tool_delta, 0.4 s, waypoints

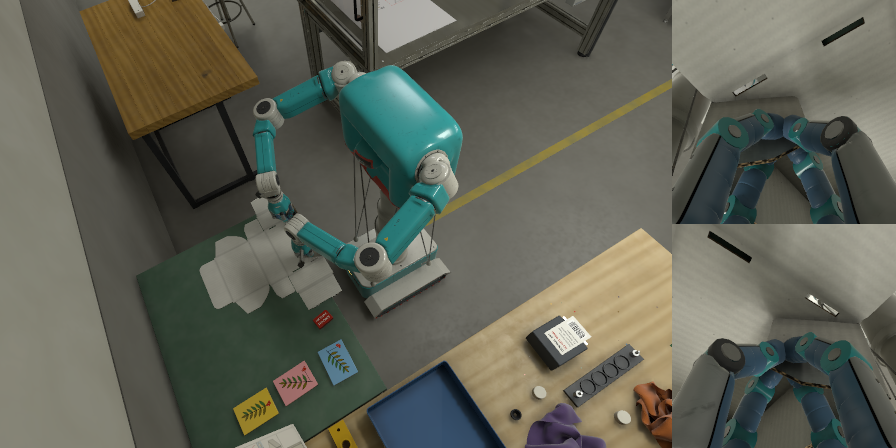R -318 1336 839, 10 99 -8, 96 -8 28, 0, tips 0 -7 122, 8 0 123, 0 7 123, -7 0 123. L -233 1337 689, -3 99 10, -72 5 -70, 1, tips 0 6 123, 7 0 123, 0 -8 123, -7 0 123. Base. Camera 1396, -8 86 51, 100 9 0

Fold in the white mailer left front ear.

R485523504462490455499t500522483i466500468m500466468r533500469 L486476503538489548499t500474479i467501468m500535468r534501470 B500500500
